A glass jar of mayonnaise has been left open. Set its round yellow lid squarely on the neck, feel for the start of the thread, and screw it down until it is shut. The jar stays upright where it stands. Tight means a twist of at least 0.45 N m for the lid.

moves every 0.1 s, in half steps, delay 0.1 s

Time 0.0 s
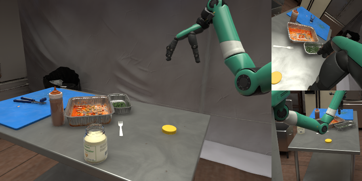C516 R559527487500600500410500544119t521486652i530630654m506630655

hold
R498514495t500506501i500494501m500494500
R494538487t500511501i500489501m500488500
R489566477t500508501i500494500m500488500
R486586469t500506500i500496500m500495500
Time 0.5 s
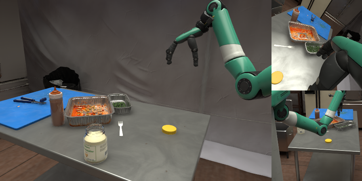C516 R558532485500600500410500544106t521495653i530620655m506622654

R484594467t500504500i500498500
R482596466t500511501i500492501m500498500
R484596467500498500500t500503500i500498500m500498500
R484596467t500498500m500499500
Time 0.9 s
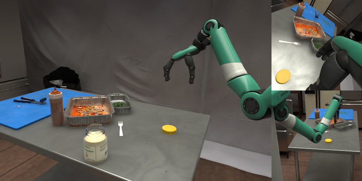C516 R554553478500600500410500544093t521503654i530615655m506618654

R484596467
R484596467
R484596467
R482594466
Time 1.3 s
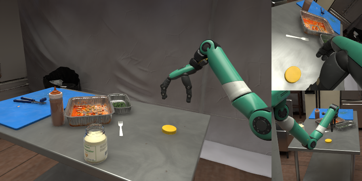C516 R551575470500600500410500543097t521499653i530617655m506617654

R486582469
R490566475
R495542485
hold
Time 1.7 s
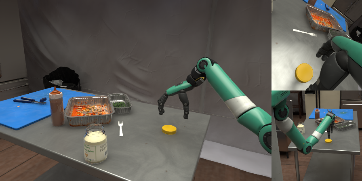C516 R548591464500600500410500543097t521499653i530617655m506617654

R500502500
hold
Rm500499500
R494510498t500504500i500495500m500495500
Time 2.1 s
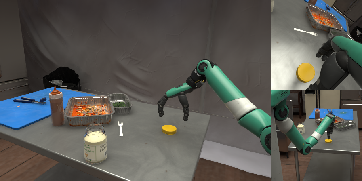C516 R548592464500600500410500543097t521499653i530617655m506617654

R489524496
R485538495t500504500m500495500
R485544495t500503500i500495500m500495500
R489544496t500503500m500495500
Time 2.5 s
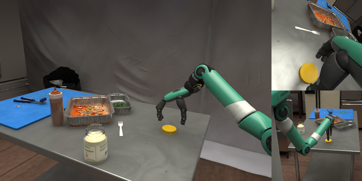C516 R545598463500600500410500543088t521503654i530612655m506612654

R494542498t500503500i500495500m500495500
R498536499t500503500i500495500m500495500
R498524499t500504500i500495500m500495500
R500512500i500495500m500495500
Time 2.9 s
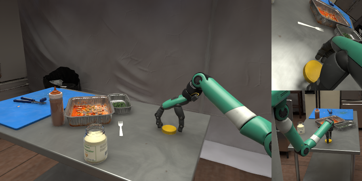C516 R544607463500600500410500543078t522507654i530605655m506605655

R500504500t500504500i500495500m500495500
Rt500504500i500495500m500495500
Rt500504500i500495500m500495500
Rt500504500i500499500m500495500
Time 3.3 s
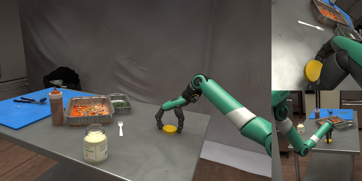C516 R544608463500600500410500543068t521511653i530600655m506599655

Rt500499500m500495500
R500500500t500501500i500499500m500499500
Rt500511499i500493499m500498499
Rt501521498i500487498m500495498
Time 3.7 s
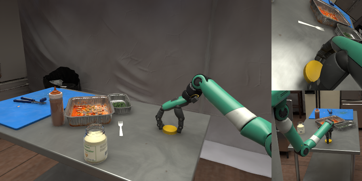C516 R544608463500600500410500543067t521510653i530599655m506596655

Rt501525497i500485498m500493498
Ri500485498
Rt502525497i500483498m500490498
hold
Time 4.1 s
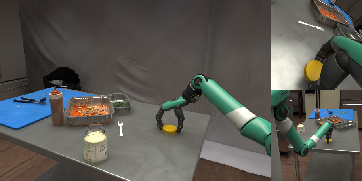C516 R544608463500600500410500543063t521514653i530598654m506596654

hold
R498484499500498500500
R493466495500496500500
R481446489500488500500
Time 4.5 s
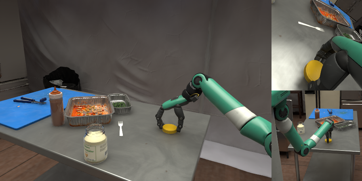C516 R544606463500600500409500542062t521513653i530597655m506595654

R466436477500480500500
R444436465500476500500
R429442455498472499500
R420448450498470499500
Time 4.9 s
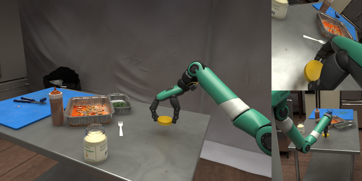C516 R534593457500600501404500528062t521513653i530597655m506595654

R419454448500470500500
R418456445500470500500
R417456447498472499500
R417456447497472501500
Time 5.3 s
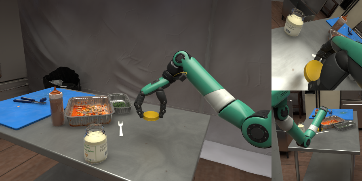C516 R516582445501600501400501505062t521513653i530597655m506595654

R417456447499470502500
R417456447499470502500
R417456447499472502500
R419458448499472502500
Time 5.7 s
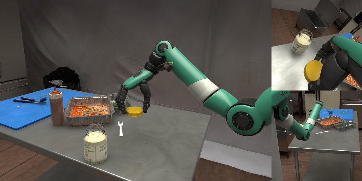C516 R498573433500600500401500483062t521513653i530597655m506595654

R417458447499470502500
R415462446500470500500
R414468444500472500500
R412478443499472502500
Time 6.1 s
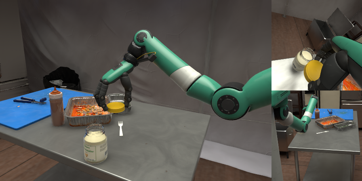C516 R480564421501600500408501461062t521513653i530597655m506595654

R413486446499472502500
R428494453499476502500
R448498467499484502500
R472500484501492504500
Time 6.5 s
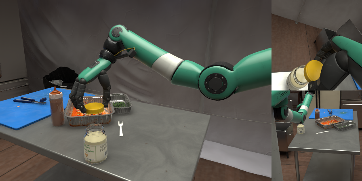C516 R463562410501600500417501444062t521513653i530597655m506595654

hold
R500500500
Rt503525497i499483497
R502502501
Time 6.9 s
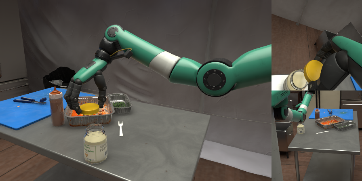C516 R460562408500600500418500442062t521513653i530597655m506595654

R507516498501500496500
R512530491504498495500
R515542486505496493500
R517546489505496491500
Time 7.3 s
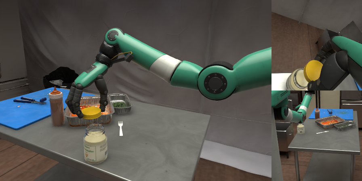C516 R462566407502600502419503441062t522513653i530597654m505595654

R511542493505498493500
R506534496504498495500
R503526499
R500520500
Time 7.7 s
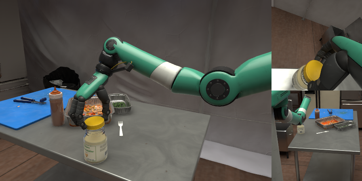C516 R465575406507600505420509440062t522513653i530597654m505595654

R502512501499500502500
R505506504497500503500
R507508505493500508500
R505510504492500512500
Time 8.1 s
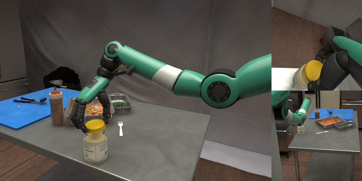C516 R465577406505600504420506440062t522513653i530597654m505595654

R504512501
R501512498497500503500
R501508498
hold
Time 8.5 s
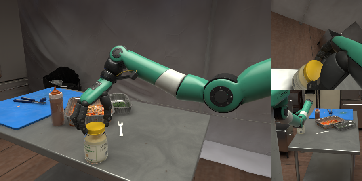C516 R465579407499600500420499440062t522513653i530597654m505595654

R501506498501500498500t501526497i499484498m501492499
hold
R499506497501496498500
R501506498501478498500
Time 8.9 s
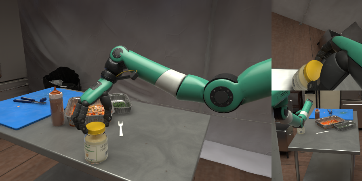C516 R465579407499600500420499440062t522513653i529597654m506595654

R501506498501460498500
R501506498501454498500
R502506501501458498500
R504508499501468498500
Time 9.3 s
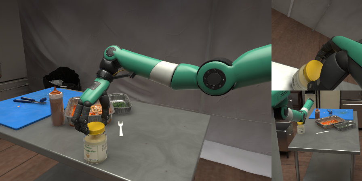C516 R465580406499600499440499420062t522513653i529597654m506595654

R505514498
R503516497501504496500
R503516499501524496500
R503516499501534498500
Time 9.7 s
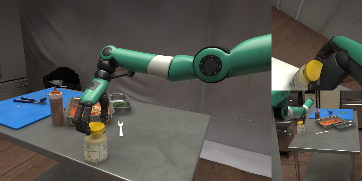C516 R465580406500600499444499417062t521513653i529597654m506595654

R504516499501538498500
R503516499501540498500
R503516499501550498500
R502516501501572496500
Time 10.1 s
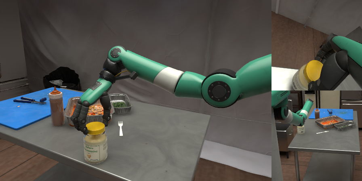C516 R465580406499600499422499437062t520513653i529597654m506595654

R502516501501592496500
R503516499501600498500
R504516499501602498500
R504514499501604496500
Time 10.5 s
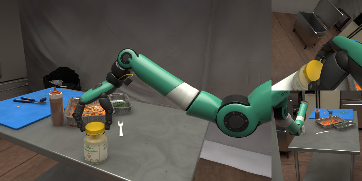C516 R465580407499600499400499500062t520513653i529597654m506595654

R503514499501604496500
R503514499501604496500
R503514499501602496500
R503514499501602496500
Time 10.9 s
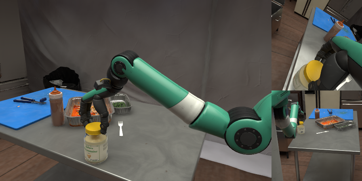C516 R465580407499600499429500570062t520513653i529597654m506595654

R503514499501604496500
R503514499499604496500
R503512497499596496500
R503512497499574496500
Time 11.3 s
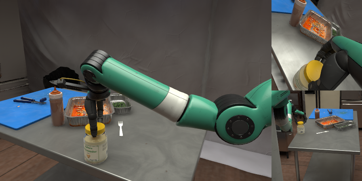C516 R465580408498600500498500600062t520513653i529597654m506595654

R503512497499556496500t504526497i500484498
R503512499499548497500
R501512498498546499500
R503512499496532499500
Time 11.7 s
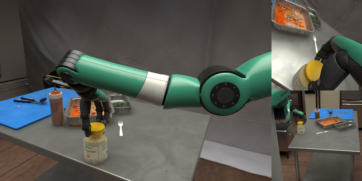C516 R466580408500600501539499592062t520513653i530597654m506595654

hold
hold
R503506499t503523497i499486498m500492498
R500500500t501510499i500493499m500496499
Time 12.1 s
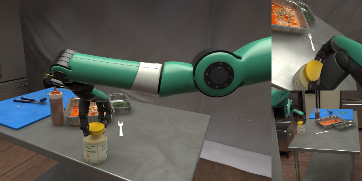C516 R466580407500600500548500588062t521513653i530597654m506595654

R500500500t499500500i500500501m500501500
Rt499499500i500501500
R500500500499496502500t500499500i500502500m500502500
R500500500499486502500t500499500i500502500m500502500
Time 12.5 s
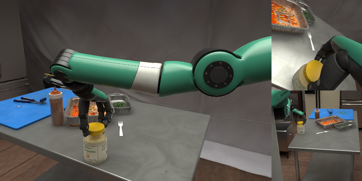C516 R466580407500600500548500588066t521510653i530598655m506596654

R498500499500468500500t500497500i500504500m500504500
R498500499500452500500t500492500i500511500m500512500
R500500500500442500500t500488500i500515500m500517500
R500500500500430500500t500488500i500515500m500517500
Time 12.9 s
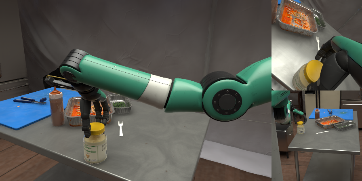C516 R465580407500600500522500598080t521505653i530607655m506605654

R498500499500418500500t500494500
R500500500500412500500
R500500500499412502500t500501500
R498500499499412502500
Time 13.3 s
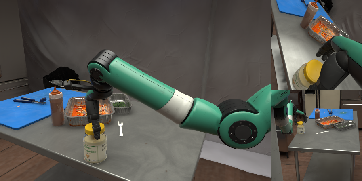C516 R465580407501600500461500592101t521496653i530618655m506618654

R498500499499412502500
R498500499497410501500
R500502500497412501500
R501518498497430501500
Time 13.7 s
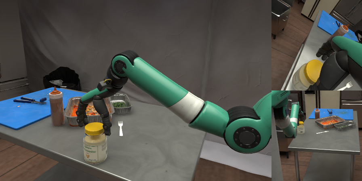C516 R465580407501600501412500547101t521497653i530619655m506618654

R501538498497450501500
R503560497497460501500
R505572498497464501500
R504566495497464501500
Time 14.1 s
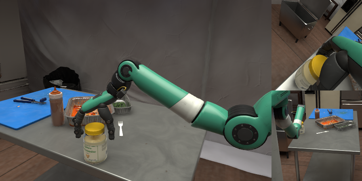C516 R466590406500600501401500510101t521497653i530619655m506618654

R503554497498464499500
R503540497498476499500
R503534497
R507544498499500497500
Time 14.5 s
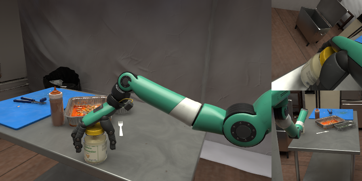C516 R466600405500600500401500489101t521497653i530619655m506618654

R511560498498504495500
R511562498498530495500
R511560498498560493500t500503501
R511560500498574493500i499499500
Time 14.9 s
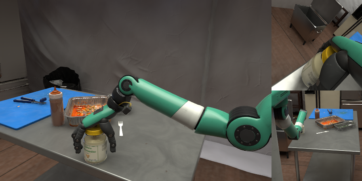C516 R465601405499600500400499504104t522494653i530619655m506619654

R511560500498578493500t500504501
R513560500498578493500t499505501
R512560502498578493500t499506501
R512560502498578493500t499506501
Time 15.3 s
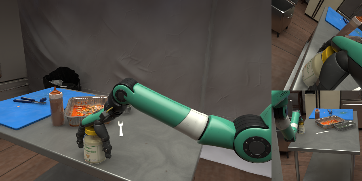C516 R465601405500600500418500557104t522495653i529619654m506619654

R514558503498578495500t499506501
R515558501498578495500t499506501
R515558501500574494500
R515556499500550494500i500499500
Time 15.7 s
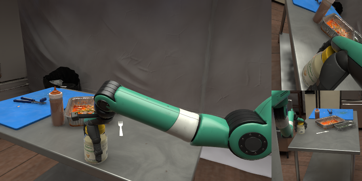C516 R464602406500600500462500592101t521497653i529619654m506619654

R516556497498520495500
Rm500500501
hold
R517556495497504497500t500505502
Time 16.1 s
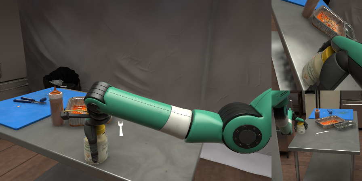C516 R464602406501600501475500597101t521497653i530619654m506620655

R517564495497518497500i501499501
R518570496498534495500
R520576497496540494500t501503501i500498501m500501500
R522578497495542496500t501506501i499495501m500499500
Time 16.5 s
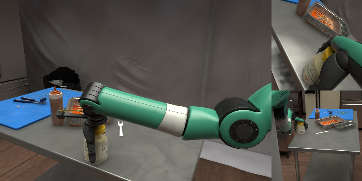C516 R464602406500600501490499600104t521495653i531619655m506620655

R522580497495542496500t501512502i499491501m500497500
R521580495496540494500t500520502i499488501m500494500
R522580493494528494500m500494500
Rt500512501i500496500m500497500
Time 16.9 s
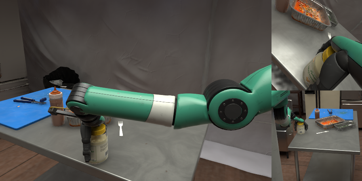C516 R464602407499600501517499599093t521501654i530610656m506618655

Rt500504501i500502500m500499500
Rt500500501i500504500m500501501
R522576493t500500501m500501501
R512542496497500497500t500503500i500498500m500499500
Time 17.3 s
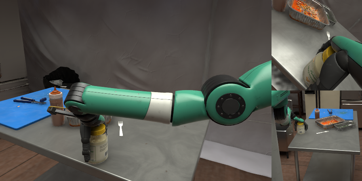C516 R464602407500600501518499598096t521499654i530613656m506619655

R503502499498494499500
R500476500498494499500t500504500i500498500m500500499
R502452501499494502500t500501500i500501500m500502500
R502424501499494502500t500498500m500503500
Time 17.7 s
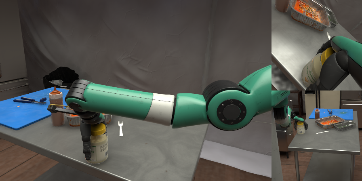C516 R464598407501600500514500599093t521501653i530611656m506618654

R504414499500492500500t500492500i500510500m500507500
R504406499500492500500t500487499i500516499m500511500
R509408499500492500500t500488499i500514498m500509500
R526418492500490500500
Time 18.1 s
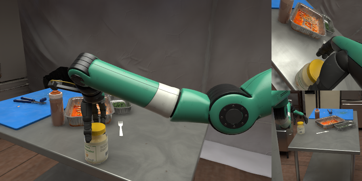C516 R465579407499600500508500600115t521491653i530625655m506628655

R548432483501490498500i500503499
R554450479501492498500
R547466481499494497500
R529484489
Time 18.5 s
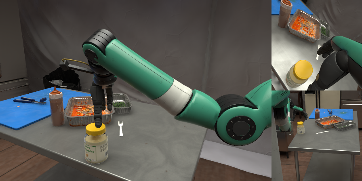C516 R474566403499600500500500600119t521486652i530629654m506630654

R512494496
hold
hold
R500500500500500500500
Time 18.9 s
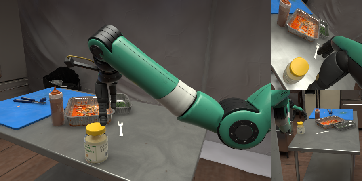C516 R477565402500600500500500600119t521486652i530630653m506630654

hold
hold
hold
hold
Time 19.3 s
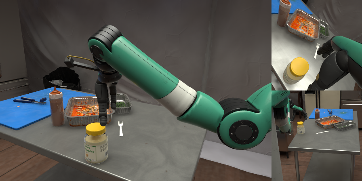C516 R477565402500600500500500600119t521486652i530630653m506630654

hold
hold
hold
hold
